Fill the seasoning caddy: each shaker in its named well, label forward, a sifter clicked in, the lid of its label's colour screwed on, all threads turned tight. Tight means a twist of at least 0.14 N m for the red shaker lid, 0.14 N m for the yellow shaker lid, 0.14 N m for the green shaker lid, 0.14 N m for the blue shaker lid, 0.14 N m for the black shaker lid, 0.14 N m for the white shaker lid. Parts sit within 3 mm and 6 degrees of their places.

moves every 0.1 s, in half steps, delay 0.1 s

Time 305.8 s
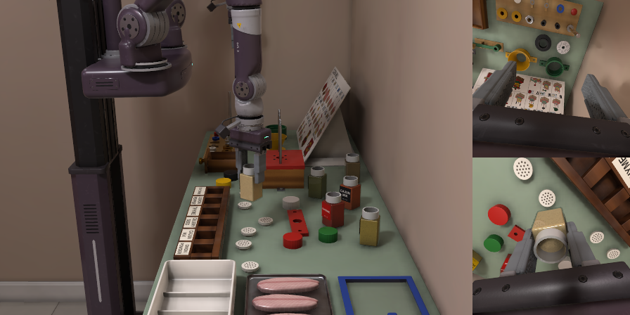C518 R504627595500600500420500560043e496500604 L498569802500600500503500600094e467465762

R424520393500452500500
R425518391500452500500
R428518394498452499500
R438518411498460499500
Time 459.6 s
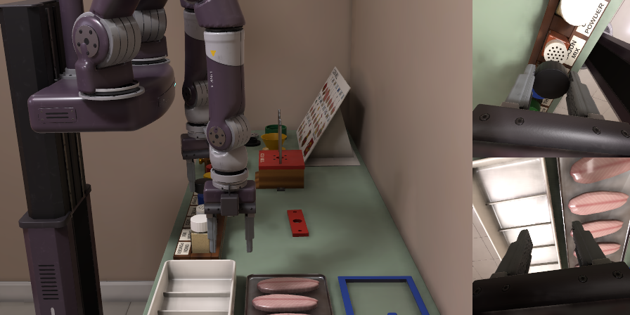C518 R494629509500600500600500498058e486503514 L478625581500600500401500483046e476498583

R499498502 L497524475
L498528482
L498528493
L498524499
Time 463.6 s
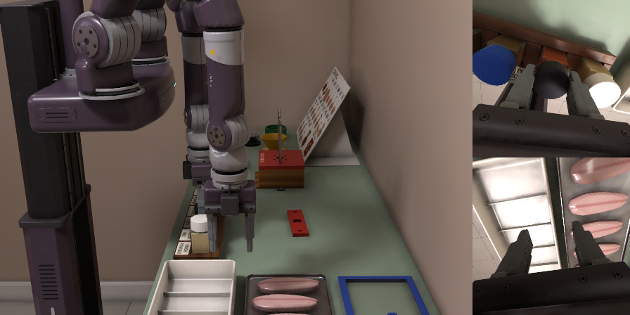C518 R494629509500600501600500498058e485503515 L478638576500600500494500400046e473511583

L498500499498574499500e503500497
L497500501498542499500e534496442
L497500501498516499500e534496442
Le536496441
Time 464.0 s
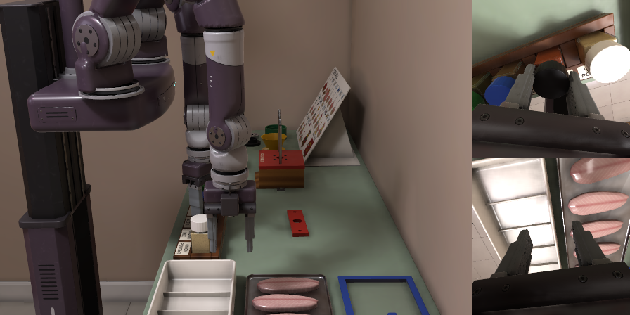C518 R494629509500600501600500498058e485503515 L478638576500600501444501417046e473512583

Le534496440
hold
hold
L497498501500502500512
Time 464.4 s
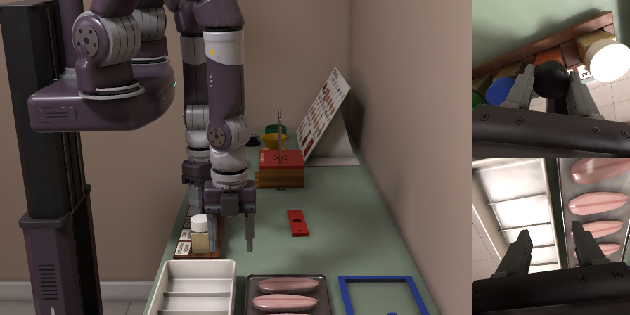C518 R494629509500600501600500498058e485503515 L478638576500600500442501419046e472512584

hold
hold
L499500502
L499500502498496499500
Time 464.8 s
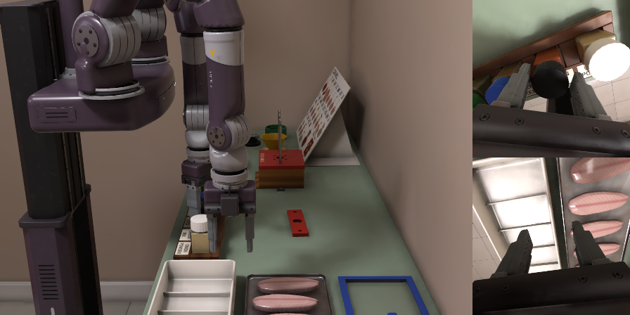C518 R494629509500600501600500498058e485503515 L478638576500600501442501418058e472511583

L499498502498470499500
L499498504500440500500
L497498503500410500500
L497498503500390500500
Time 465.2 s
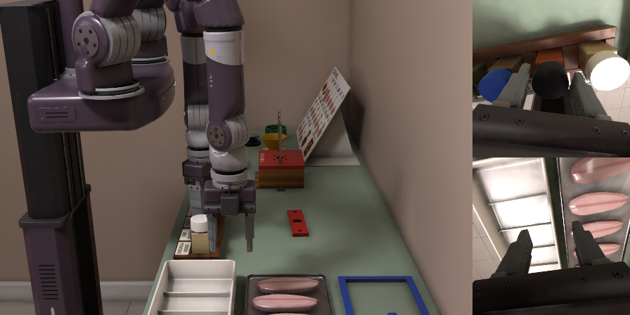C518 R494629509500600501600500498058e485503515 L478638576500600500468500405058e473511584

L499498502501382498500
Re501500498 L499500504501380498500e490504515
L497498503501380498500
L497498503500380500500
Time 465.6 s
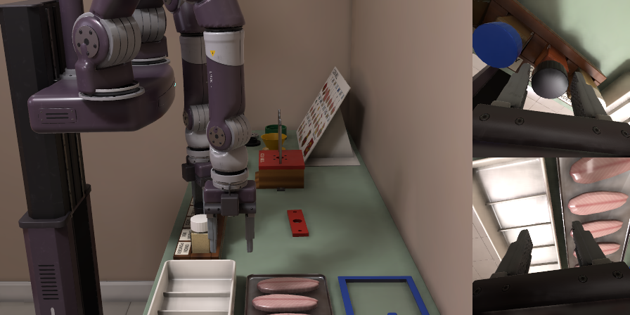C518 R494629509500600501600500498058e486503514 L478638576500600500551500414058e472512585

L497498501500380500500
L499498502501380498500
L499498502501380498500
L499500502501380498500
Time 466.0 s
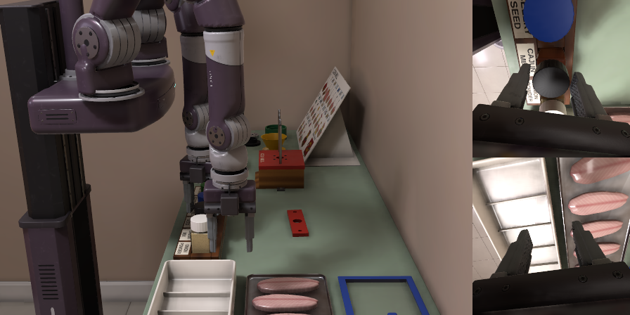C518 R494629509500600501600500498058e486503514 L478637576500600500599500485058e472511584

L497500501500380500500
L497498501500382500500e499500504
L499498502498380499500
L499498504501380498500e500500500
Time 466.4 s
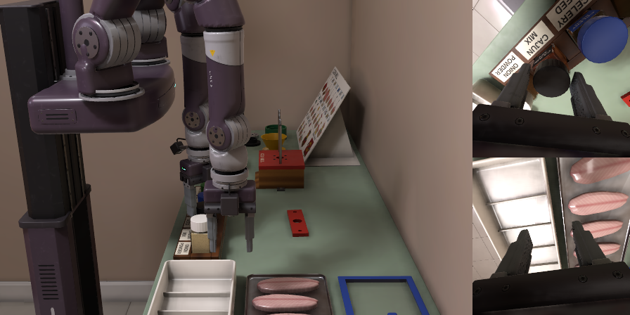C518 R494629509500600501600500498058e486503514 L478637576500600500575500566058e473511583

L499498502500380500500e501498496
L498498499500380500500e501500498
L497500501500380500500e499502502
L497498503501380498500e497500501
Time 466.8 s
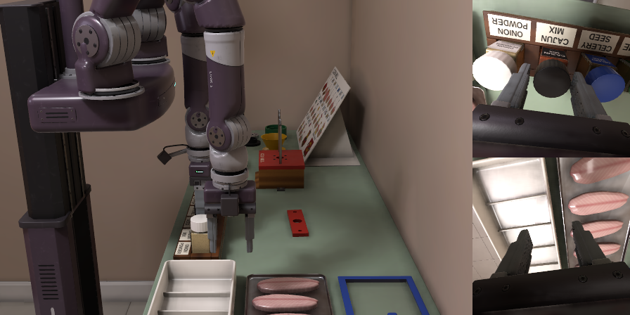C518 R495629509500600501600500498058e486503514 L478637576500600500497500600058e473511583

L499500504501380498500e499500502
L499498502499384497500e500500500
L499498502498400499500e502500501
L497498501500420500485e500500500
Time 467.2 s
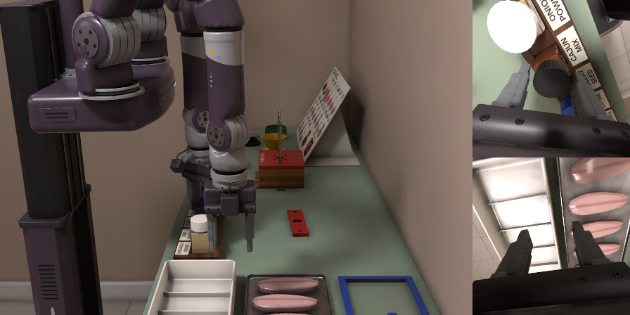C518 R494629509500600501600500498058e486503514 L478637576500600500423500563058e472511584

L497500501500456500500e468512554
L499500502500484500500e465512555
Le469512552
L499500502500502500496e470512548
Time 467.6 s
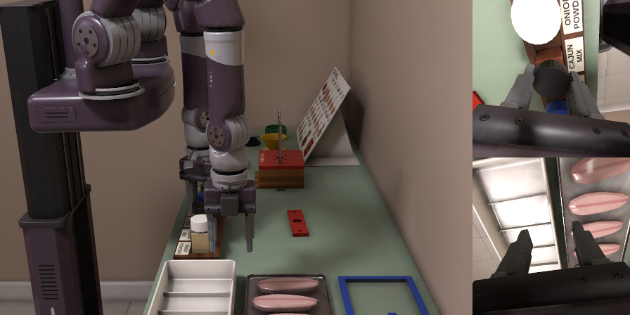C518 R494629509500600501600500498058e486503514 L477637576500600499409501541046e472511584

L499500502502524501500e502502494
L499500502500556500500e502502494
L499500502500588500500e501502498
L497500501499606502500e501502498
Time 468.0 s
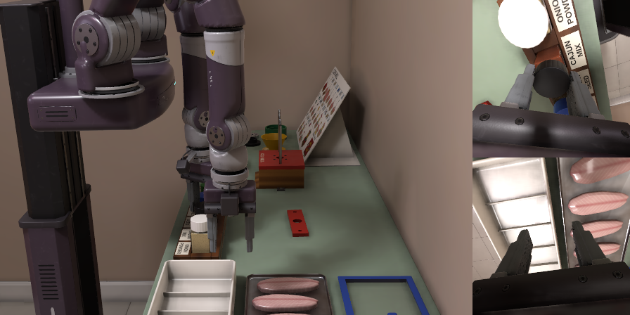C518 R494629509500600501600500498058e486503514 L478637576501600500422501563046e472511584

L497500501499616502500e501502498
L497500501500618500500e501502498
L499500502500618500500e501502498
L499500502500616500500e503502499
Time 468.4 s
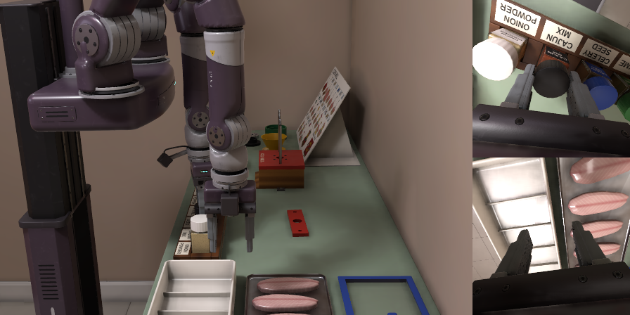C518 R494629509500600501600500498058e486503514 L478638576501600500496500600046e472511584

L497500501499616502500e503502499
L497500501500616500500e503502499
L499500504500616500500e501502503
L499500502500616500500e497502507
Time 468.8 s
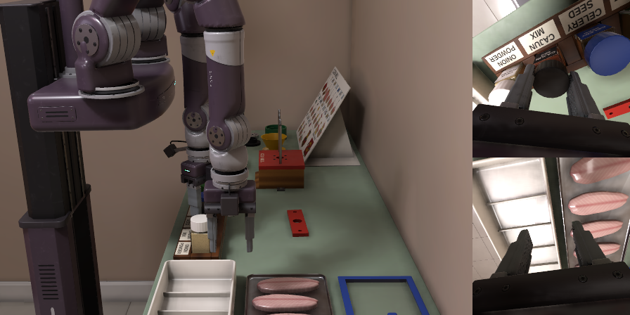C518 R495629509500600501600500498058e486503514 L478638576500600500572500569046e472512584

L499500502500616500500
L499500502500616500500
L499500502500616500500
L499500504500618500500
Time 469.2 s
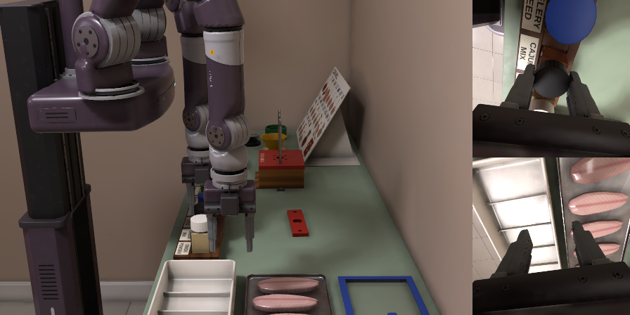C518 R494629509500600501600500498058e486503514 L478638576500600500600500492046e473512584

L499500504498618499500
L497500503498618499500
L497500501500616500500
L499500502500616500500
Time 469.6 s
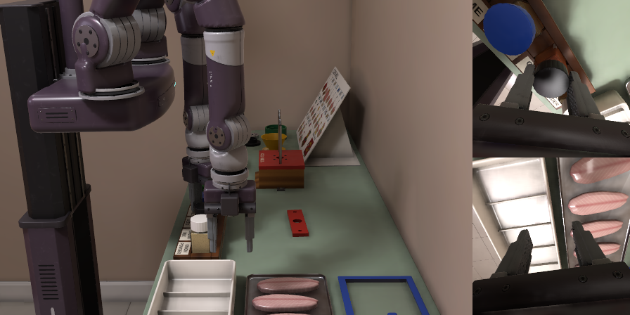C518 R495629509500600501600500498058e486503514 L478638576500600500559500419046e473512584

L499500502500618500500
L499500502500616500500
L497500501500600500500
L497500501500578500500
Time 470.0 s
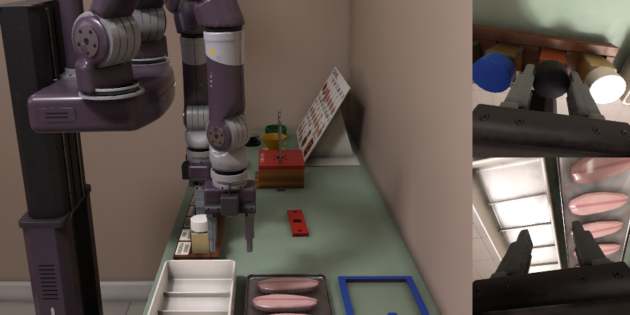C518 R494629509500600501600500498058e486503514 L478638576500600500482500402047e472512584

L497500501500548500500
hold
hold
L499498502500504500512
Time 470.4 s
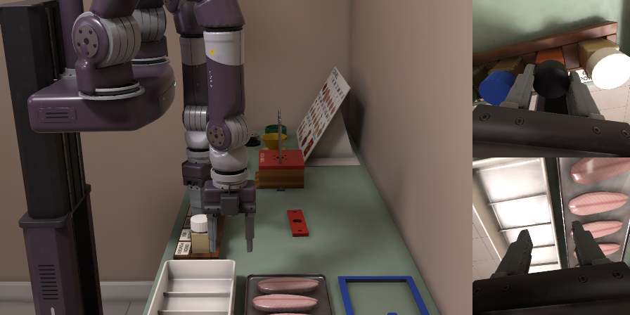C518 R494629509500600501600500498058e486503514 L478638576501600500456500410046e472512584

hold
L499498502500502500500
hold
hold
L497500503
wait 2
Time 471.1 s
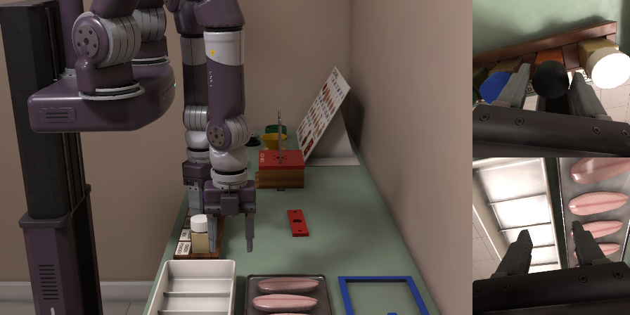C518 R494629509500600501600500498058e486503514 L478638576500600500455500411059e472512584

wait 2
L499498502e497500507
L499482502e496484511
L499462502
L502452501e496456511
L503458503500498500500
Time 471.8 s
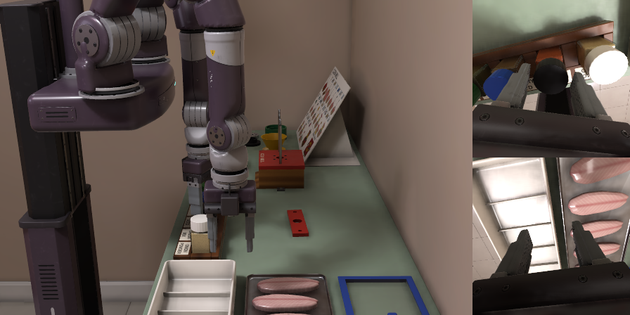C518 R494629509500600501600500498058e486503514 L478634576501600500455500411059e472508584

Re499500502 L518470503499494502500e514472508
L537484504501490503500
L563498503502482501500e549504511
L582508505502476501500e547518529
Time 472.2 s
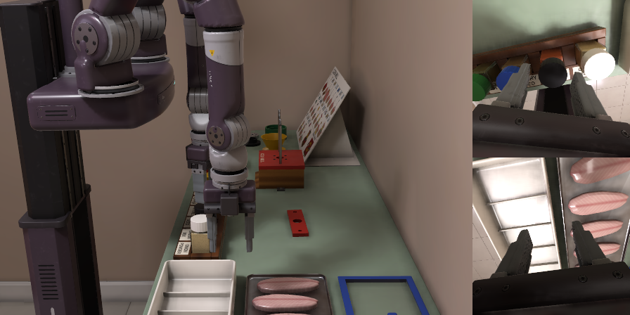C518 R494629509500600501600500498058e486503514 L482628576500600499458500409059e476502584

L587514504500476500500e545524537
L578514503501478503500
L559516502500484504500
L541512499499490502500
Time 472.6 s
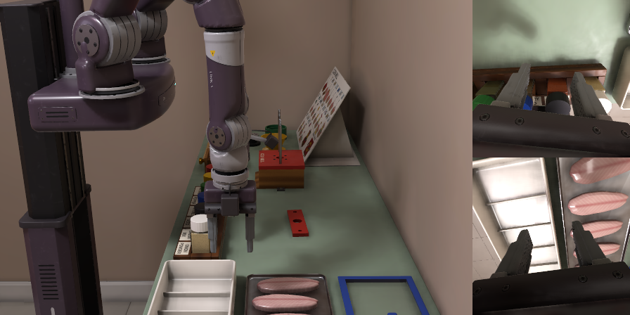C518 R494629509500600501600500498058e485503515 L499631577501600500474501403059e488506587

L522508500498494499500
hold
hold
hold
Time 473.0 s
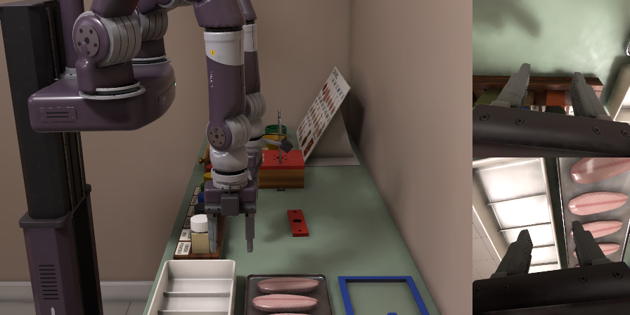C518 R495629509500600501600500498058e485503515 L504633577500600500479500402059e493508588

hold
hold
hold
hold
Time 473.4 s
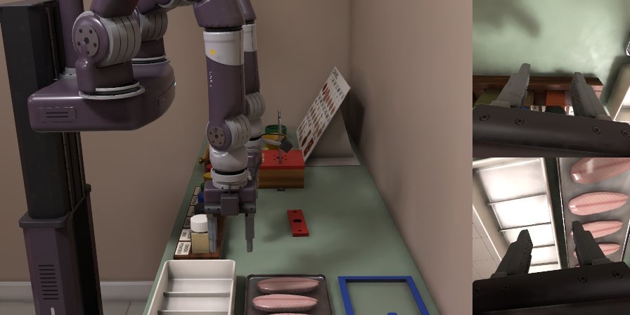C518 R495629509500600501600500498058e485503515 L504633577500600500479500402059e493508588

hold
hold
hold
hold
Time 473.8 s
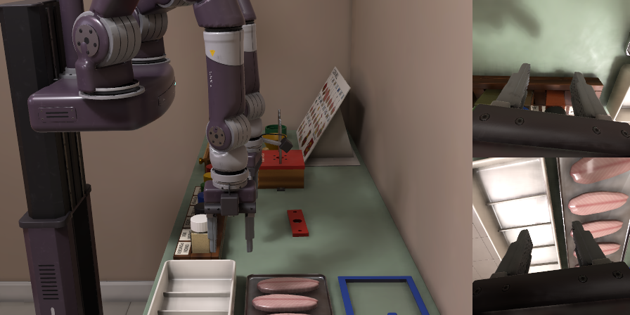C518 R494629509500600501600500498058e485503515 L504633577500600500479500402059e493508588

hold
hold
hold
hold
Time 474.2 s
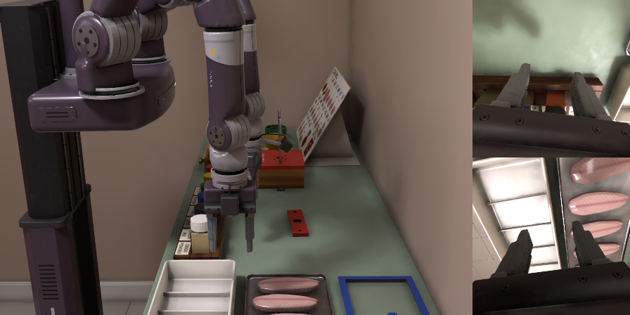C518 R494629509500600501600500498058e485503515 L504633577500600500479500402059e493508588

done
